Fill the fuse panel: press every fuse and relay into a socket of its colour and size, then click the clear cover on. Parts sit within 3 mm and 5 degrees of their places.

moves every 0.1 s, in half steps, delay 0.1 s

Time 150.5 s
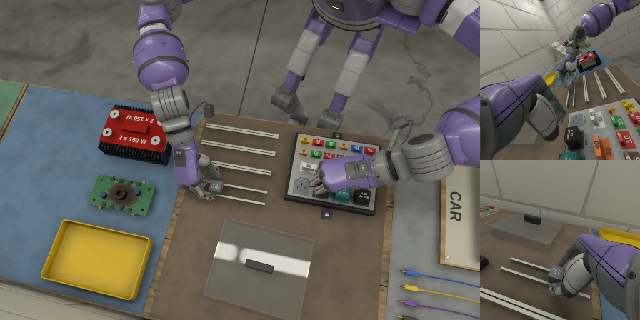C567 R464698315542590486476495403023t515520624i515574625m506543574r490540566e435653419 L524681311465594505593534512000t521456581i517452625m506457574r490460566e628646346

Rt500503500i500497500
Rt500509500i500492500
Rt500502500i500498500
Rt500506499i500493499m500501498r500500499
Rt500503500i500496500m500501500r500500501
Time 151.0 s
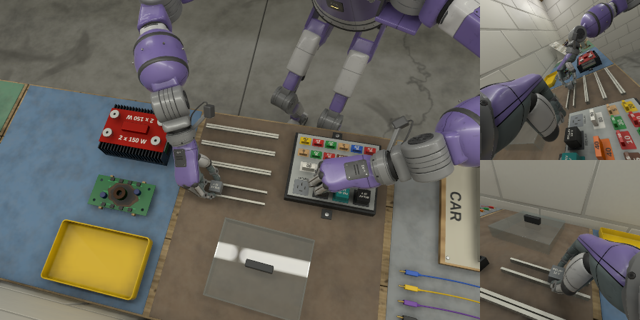C567 R464698315542590486476495403016t515525624i515570625m506543574r490540566e435653419 L524681311465594505593534512000t521456581i517452625m506457574r490460566e627646346

Ri500495500r500500501
Rt500501500i500499500m500500501
Rt501505498i501495498m500500499r500500498
Rt501510497i502491497m500500497r500500497
Ri501490497r500500497
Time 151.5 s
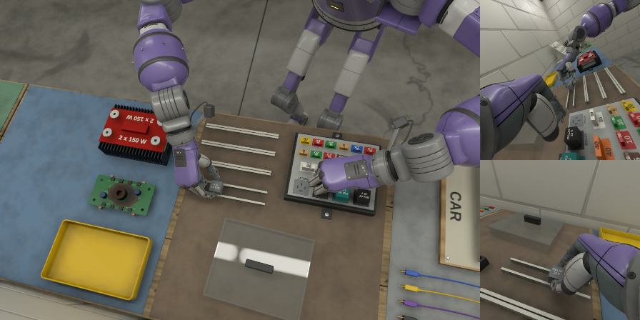C567 R464698315542590486476495403013t515527624i516566625m506544573r490540565e435653419 L524681311465594505593534512000t521456581i517452625m506457574r490460566e627646346

R500498500t501510498m500500497r500500497
R500486500m500500497r500500497
R500470500m500500497r500500497
R502448500m500500497r500500497
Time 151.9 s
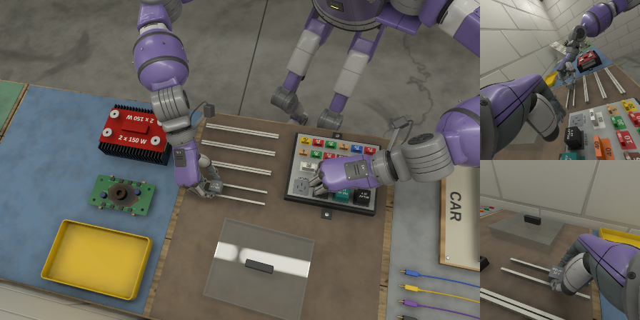C567 R464697315542590486476495403012t515528624i515566625m506544570r490540562e435652419 L524681311465594505593534512000t521456581i517452625m506457574r490460566e627646346

R510432501
R542434498m500500497r500501497
R574450496e512462485
R596472496m500500497e519468474
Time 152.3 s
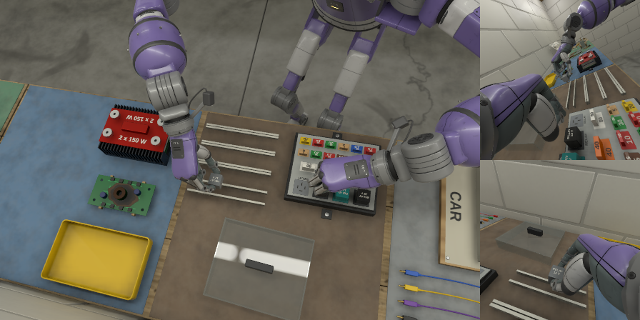C567 R468684315542590485476495403012t515528624i515566625m506544566r490541558e436646418 L524681311465594505593534512000t521456581i517452625m506457574r490460566e627646346

R606488495t500510498m500501498r500501499e525474469
R610500494
R610500494
R610504496m500500499r499501499
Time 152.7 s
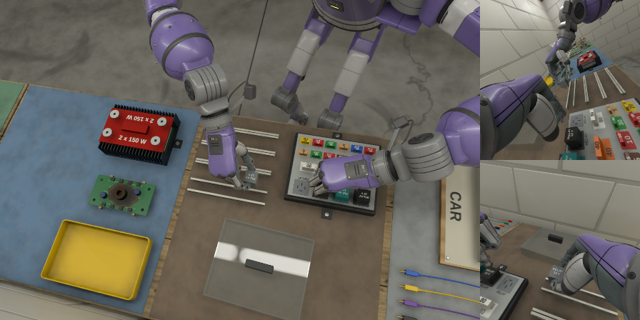C567 R489680314542590485476495403013t515528624i515566625m506545563r490542557e441640412 L524681311465594505593534512000t521456581i517452625m506457574r490460566e627646346

R604504495
R582520495
R558536498
R530540499
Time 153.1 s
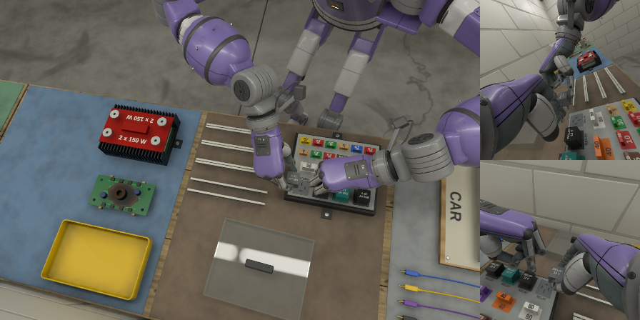C567 R513683313542590486476495403013t515528624i515566625m506545563r489543556e451641402 L524681311465594505593534512000t521456581i517452625m506457574r490460566e627646346

R510534501
R500518500
R498506500
hold
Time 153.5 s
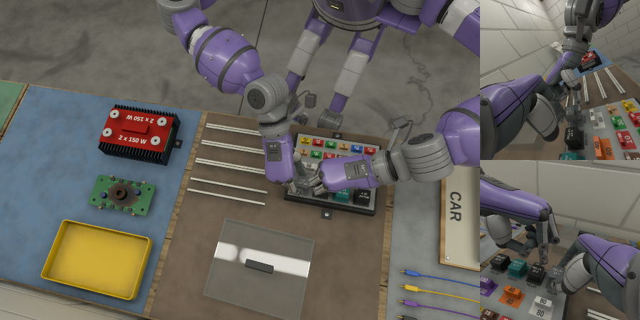C567 R515689313542590486476496403013t515528624i515566625m506545563r489543556e451643401 L524681311465594505593534512000t521456581i517452625m506457574r490460566e627646346

hold
R500500500504502496500 L486508503
R498502500505502491500 L475516507
R498506500503502494500 L473520507
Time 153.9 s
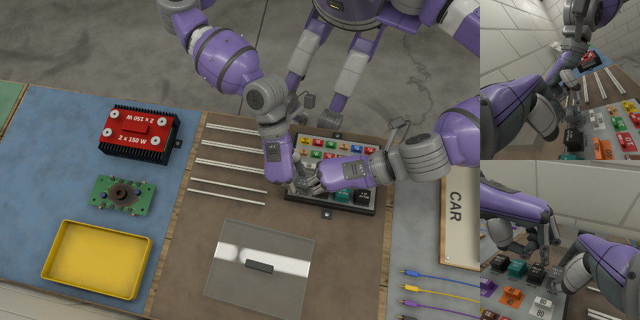C567 R515689313544589487476497403013t515528624i515566625m506545563r489543556e451643401 L523682311465594505593534512000t521456581i517452625m506457574r490460566e627646345

R498508500 L480522504
R502508500 L492520501
R502506500 L498516500
R500506500 L498516502
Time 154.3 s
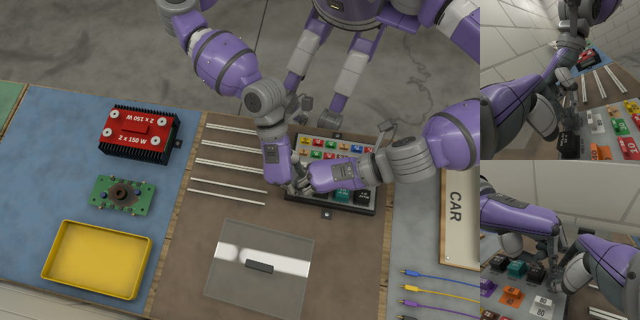C567 R515691313545588487475499403013t515528624i515566625m506545563r489543556e451645401 L519687312465594505593534512000t521456581i517452625m506457574r490460566e624647343

R498506500 L498518502
R500506500 L500522502
R500508498 L500526502
R500508498 L500532502
